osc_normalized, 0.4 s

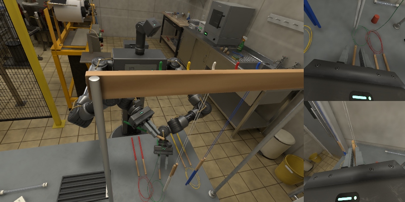R 645 -28 399, 80 52 -30, 55 -84 0, 8. L 640 64 58, 78 -18 -61, -23 -97 0, 30. Base. Camera 1032 -205 922, -73 26 -63, 23 96 12

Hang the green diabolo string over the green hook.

[0.002, 0.001, 0.012, 0.000, 0.000, 0.000, 0.99, 0.001, -0.008, 0.000, 0.000, 0.000, 0.000, 0.45, 0.000, 0.000, 0.000]
